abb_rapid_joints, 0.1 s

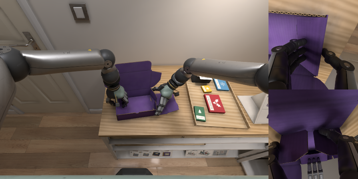R joints 80 34 -113 74 -44 32 -53, 542 -117 833, -18 56 -81, -98 -20 9, 126, tips 0 -89 136, 23 22 148, 0 85 139, -23 91 136. L joints 84 24 -104 92 -70 -5 76, 514 89 866, 0 -6 -100, -15 99 -6, 33, tips 0 27 145, 23 -23 146, 0 -24 147, -23 -24 147. Torso joints 787. Base. Head 0 53. Camera 125 0 1506, 61 0 -80, 0 -100 0
T_ROB_R: MoveAbsJ [79.7,33.5,-112.9,74.0,-44.0,32.0,-53.4], vmax, fine, tool0;
T_ROB_R: g_MoveTo 126.1;
T_ROB_R: Set_thumb [0.0,-88.7,136.4];
T_ROB_R: Set_index [23.0,22.0,148.0];
T_ROB_R: Set_middle [0.0,85.1,139.2];
T_ROB_R: Set_ring [-23.0,90.6,135.9];
T_ROB_L: MoveAbsJ [83.9,24.1,-104.1,91.8,-70.4,-4.5,76.0], vmax, fine, tool0;
T_ROB_L: g_MoveTo 33.4;
T_ROB_L: Set_thumb [0.0,27.1,145.3];
T_ROB_L: Set_index [23.0,-22.9,146.4];
T_ROB_L: Set_middle [0.0,-24.0,147.0];
T_ROB_L: Set_ring [-23.0,-23.6,146.6];
Set_torso [786.7];
Set_base [0.0,0.0,0.0];
Set_head [0.0,52.7];

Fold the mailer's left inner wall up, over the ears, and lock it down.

T_ROB_R: MoveAbsJ [78.2,33.7,-112.8,73.6,-42.0,31.2,-54.4], vmax, fine, tool0;
T_ROB_R: Set_thumb [0.0,-86.9,137.5];
T_ROB_R: Set_index [23.0,13.6,148.4];
T_ROB_R: Set_middle [0.0,85.0,139.7];
T_ROB_R: Set_ring [-23.0,89.3,136.7];
T_ROB_L: MoveAbsJ [87.8,11.6,-112.6,83.4,-75.6,-0.5,81.1], vmax, fine, tool0;
T_ROB_L: g_MoveTo 15.9;
T_ROB_L: Set_thumb [0.0,19.8,143.1];
T_ROB_L: Set_index [23.0,-20.0,145.4];
T_ROB_L: Set_middle [0.0,-20.0,146.0];
T_ROB_L: Set_ring [-23.0,-20.7,145.6];
Set_torso [785.8];
Set_base [-0.1,0.1,0.0];
Set_head [0.2,52.7];
